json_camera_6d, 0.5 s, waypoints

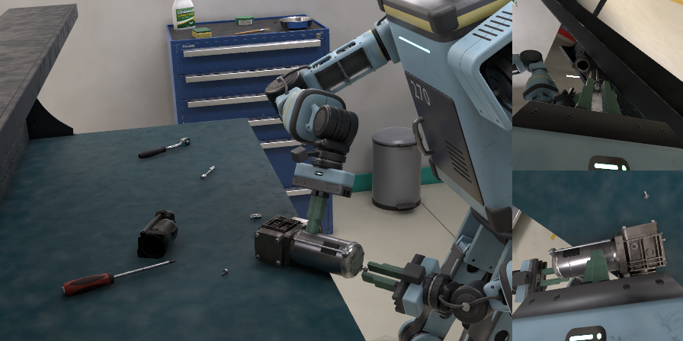R 112 113 1458, -22 98 -2, -82 -17 55, 0. L 227 201 1451, -81 -18 56, -52 66 -54, 16. Base. Camera 697, -5 -94 -34
{"right": {"position": [0.112, 0.113, 1.458], "rotation": [-0.533, -0.133, -0.836, -0.818, -0.172, 0.549], "gripper": 0.000}, "left": {"position": [0.227, 0.201, 1.451], "rotation": [0.275, 0.728, 0.628, -0.521, 0.662, -0.539], "gripper": 0.016}, "base": [0.000, 0.000, 0.000]}

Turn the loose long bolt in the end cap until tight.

{"right": {"position": [0.113, 0.122, 1.461], "rotation": [-0.537, -0.122, -0.835, -0.818, -0.170, 0.550], "gripper": 0.000}, "left": {"position": [0.227, 0.198, 1.451], "rotation": [0.556, 0.053, 0.829, -0.175, 0.983, 0.055], "gripper": 0.014}, "base": [0.000, 0.000, 0.000]}
